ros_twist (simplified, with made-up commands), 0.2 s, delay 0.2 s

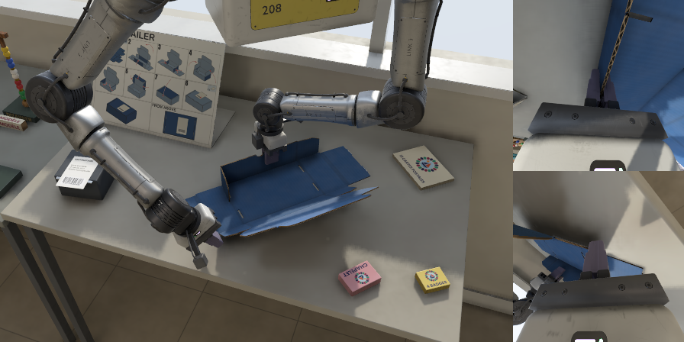R 121 -218 824, -7 55 -83, 11 -83 -55, 0. L -107 -2 827, 0 1 -100, 99 13 0, 3. Base. Camera 896 -341 1778, -70 21 -69, 30 95 -2

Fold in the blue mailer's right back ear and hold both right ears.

right_twist: {linear: {x: -0.077, y: 0.064, z: -0.012}, angular: {x: 0.15, y: -0.14, z: 0.00}}
right_gripper: {position: 0.000}
left_twist: {linear: {x: 0.000, y: 0.000, z: 0.000}, angular: {x: 0.00, y: 0.00, z: 0.00}}
left_gripper: {position: 0.000}
cmd_vel: {linear: {x: 0.000, y: 0.000}, angular: {z: 0.00}}
